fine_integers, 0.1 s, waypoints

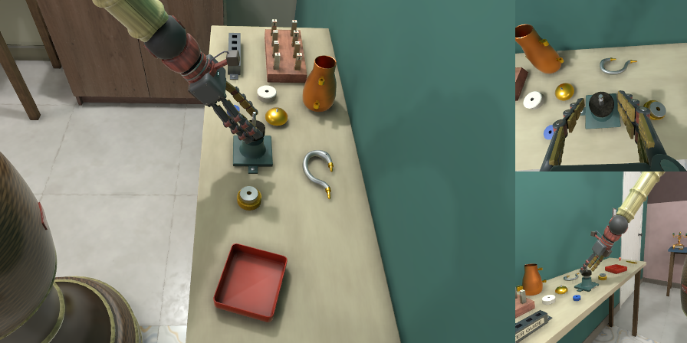R 693 4 106, 56 -27 -79, -43 -90 0, 70. Camera 374 -632 799, 30 55 -78, 90 -43 4
69283,394,10623,27674,-6318,9550,7018

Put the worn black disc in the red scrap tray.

69314,417,9915,27582,-6525,9544,7015
